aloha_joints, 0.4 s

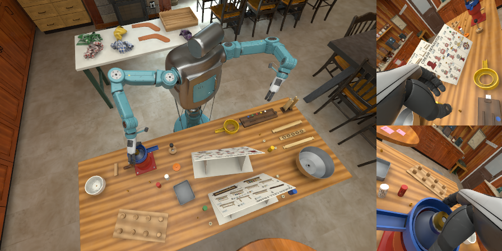R joints 69 124 -86 115 63 -38 57, 279 -635 201, 4 2 -100, 72 -70 2, 96, tips 16 -19 119, 21 113 121, 4 109 124. L joints 103 66 -79 104 110 -71 -22, 475 262 336, 0 0 -100, -50 87 0, 28, tips 15 -26 124, 24 -68 125, 6 -68 125. Torso joints 315. Base. Camera 790 -567 1233, -42 26 -87, 56 83 -2
[1.790, 1.155, -1.373, 1.810, 1.919, -1.239, -0.378, 0.29, 0.015, -0.026, 0.124, 0.024, -0.068, 0.125, 0.006, -0.068, 0.125, 1.209, 2.156, -1.498, 2.011, 1.108, -0.658, 0.996, 1.00, 0.016, -0.019, 0.119, 0.021, 0.113, 0.121, 0.004, 0.109, 0.124, 0.315, 0.000, 0.000, 0.000]

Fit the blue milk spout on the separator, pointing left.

[1.791, 1.155, -1.373, 1.810, 1.919, -1.239, -0.378, 0.29, 0.015, -0.026, 0.124, 0.024, -0.068, 0.125, 0.006, -0.068, 0.125, 1.215, 2.140, -1.538, 2.004, 1.059, -0.635, 1.033, 1.00, 0.013, -0.012, 0.121, 0.021, 0.098, 0.125, 0.004, 0.103, 0.125, 0.315, 0.000, 0.000, 0.000]
